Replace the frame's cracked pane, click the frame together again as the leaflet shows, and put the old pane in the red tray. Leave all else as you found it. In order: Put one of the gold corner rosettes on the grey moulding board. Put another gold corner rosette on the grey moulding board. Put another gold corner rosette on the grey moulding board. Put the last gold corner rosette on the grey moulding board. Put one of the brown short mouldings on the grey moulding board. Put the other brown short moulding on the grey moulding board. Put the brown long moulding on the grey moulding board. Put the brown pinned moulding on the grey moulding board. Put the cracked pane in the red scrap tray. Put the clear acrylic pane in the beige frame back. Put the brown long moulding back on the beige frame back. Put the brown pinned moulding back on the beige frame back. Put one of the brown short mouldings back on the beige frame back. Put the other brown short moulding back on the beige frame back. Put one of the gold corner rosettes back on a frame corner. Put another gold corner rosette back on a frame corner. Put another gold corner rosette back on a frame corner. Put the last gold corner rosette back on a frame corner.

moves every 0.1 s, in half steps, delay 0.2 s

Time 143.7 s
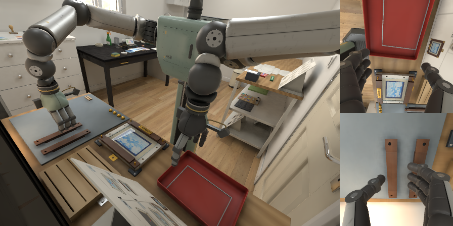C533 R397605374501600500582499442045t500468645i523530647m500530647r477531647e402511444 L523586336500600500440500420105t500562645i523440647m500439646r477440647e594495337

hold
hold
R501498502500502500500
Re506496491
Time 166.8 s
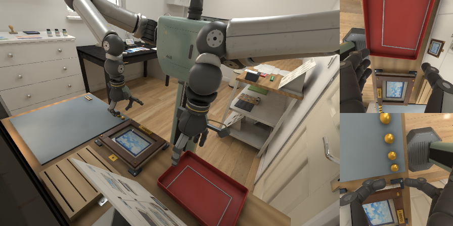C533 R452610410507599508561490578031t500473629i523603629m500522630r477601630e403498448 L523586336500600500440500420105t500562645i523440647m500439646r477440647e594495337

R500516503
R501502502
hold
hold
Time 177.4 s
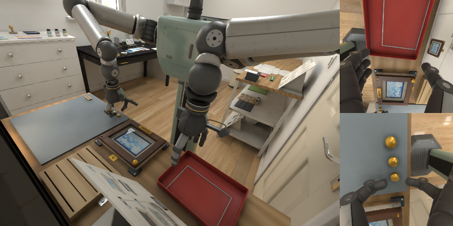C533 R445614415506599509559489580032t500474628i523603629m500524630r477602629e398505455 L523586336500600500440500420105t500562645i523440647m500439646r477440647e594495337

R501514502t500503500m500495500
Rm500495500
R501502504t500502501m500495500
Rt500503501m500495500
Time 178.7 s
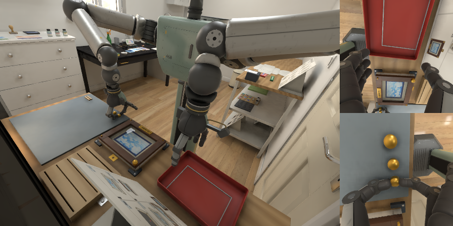C533 R446619415506599509559489580012t500482628i523596635m500512629r477596635e398508453 L523586336500600500440500420105t500562645i523440647m500439646r477440647e594495337

R501500502
R501492502i500495503r500496503
R501480502
R501454502r500499501
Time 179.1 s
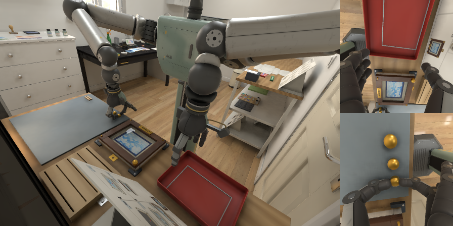C533 R446619415506599509560489580012t500482628i523589640m500512630r477589640e398508453 L523586336500600500440500420105t500562645i523440647m500439646r477440647e594495337

R508432497i500497502r500501499
R531434478e518454484
R560456457e536468443
R580476441500500500500e549486414
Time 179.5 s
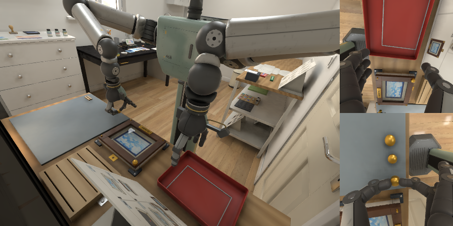C533 R447608414506599508560490580012t500482628i523585642m500512630r477587642e400500454 L523586336500600500440500420105t500562645i523440647m500439646r477440647e594495337

R587492433i500501499e556498406
R592500432e563502406
R590500436
R590498434i500498501
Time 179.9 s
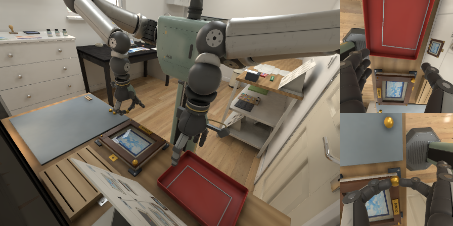C533 R462604403506599509560490580012t500482628i523584643m500512630r477584643e408498440 L523586336500600500440500420105t500562645i523440647m500439646r477440647e594495337

R591500435
R590500434
R587498436
R587500436e588508445
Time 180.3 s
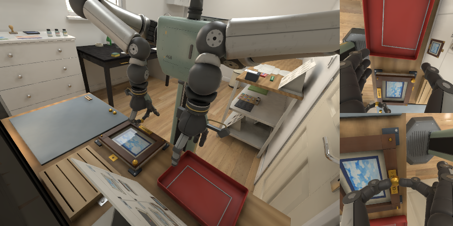C533 R482604388506599509559489580012t500482628i523583643m500512630r477584643e424500421 L523586336500600500440500420105t500562645i523440647m500439646r477440647e594495337

R585502440e590508451
R559518458
R532530480
R508524494
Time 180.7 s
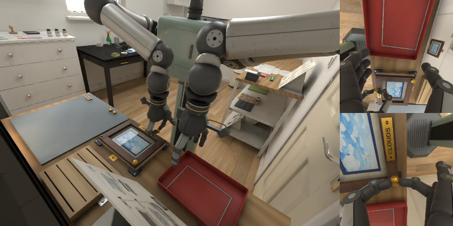C533 R501604374506599509559489580012t500482628i523582644m500512630r477584643e443502409 L523586336500600500440500420105t500562645i523440647m500439646r477440647e593494337

R500508500497500500500
hold
hold
R501500504
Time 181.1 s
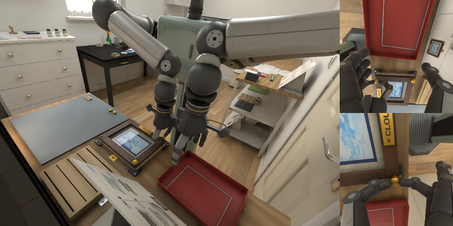C533 R505609370506599509559489580012t500482628i523582644m500512630r477584643e448506406 L523586336500600500440500420105t500562645i523440647m500439646r477440647e593494337

R501502504
R498504504
R498506504
R500506503
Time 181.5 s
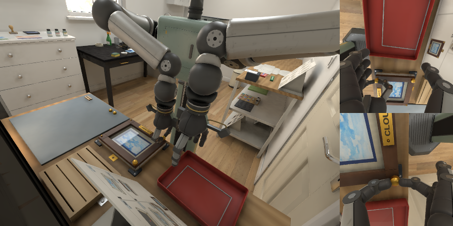C533 R505609371506599508559490580012t500482628i523582644m500512630r477584643e448506406 L523586336500600500440500420105t500562645i523440647m500439646r477440647e593494337

R500502500
R501500502
R502500506
R501502504
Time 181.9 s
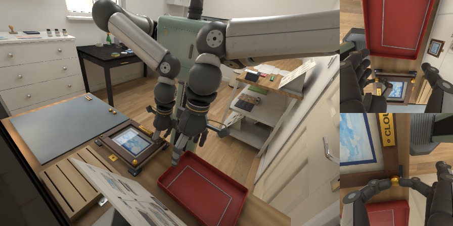C533 R505611370506599508560490580012t500482628i523582644m500512630r477584643e448507406 L523586336500600500440500420105t500562645i523440647m500439646r477440647e593494337

R498504504
R498506504
R500508503
R500508503
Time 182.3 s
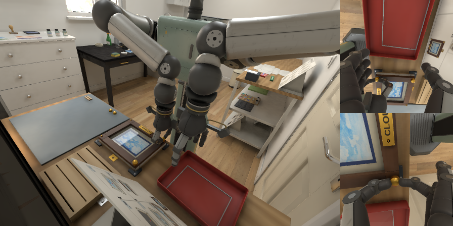C533 R505611371506599508560489580012t500482628i523582644m500512630r477584643e448507406 L523586336500600500440500420105t500562645i523440647m500439646r477440647e593494337

R500510503
hold
hold
R501504504
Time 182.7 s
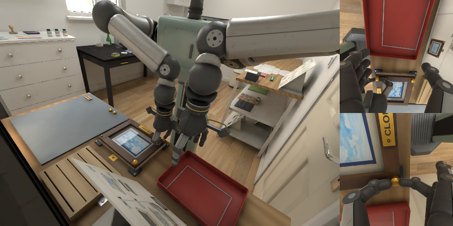C533 R505612371506599508560490580012t500482628i523582644m500512630r477584643e448508406 L523586336500600500440500420105t500562645i523440647m500439646r477440647e593494337

R501500504
R501498504
R500494503
hold
hold
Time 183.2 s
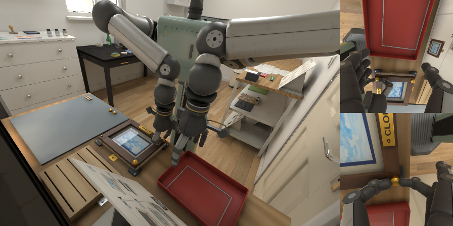C533 R505612371506599508560490580012t500482628i523582644m500512630r477584643e448508406 L523586336500600500440500420105t500562645i523440647m500439646r477440647e593494337

R500496503t500510494i500499500m500485491r500503498
R500498503t500504498m500494497r500501499
Rt500499500i500501500m500500501r500501500
Ri500501500m500501500
Rt500499500r500502499
R500498503t500499500m500501499
R500496503t500497499i500503498m500504499r500504498
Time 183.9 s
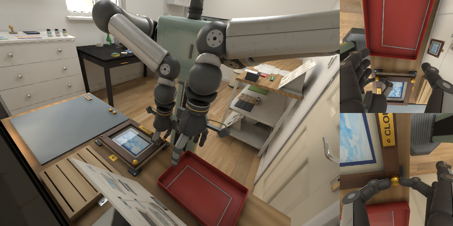C533 R505612371506599508559490580015t500481629i523583643m500513631r477584643e448508406 L523586336500600500440500420105t500562645i523440647m500439646r477440647e593494337

R500492503t500493501i500509494m500509499r500508495
R500486503t500492501i500511493m500510500r500507496
R496478505t500495500i500512492m500507500r500511492
R481472518t500499500i500512491r500507495
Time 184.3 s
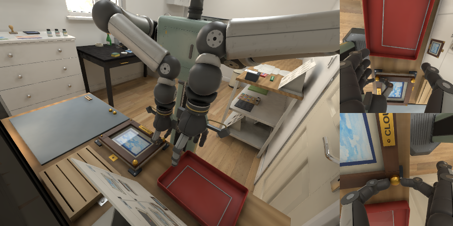C533 R505611371506599508560490580021t500478628i523585642m500517630r477586642e448507406 L523586336500600500440500420105t500562645i523440647m500439646r477440647e593494337

R462470532i500509493r500508494
R439480548i500506495r500507494
R424492562i500503497e424486544
R419500565e425486550
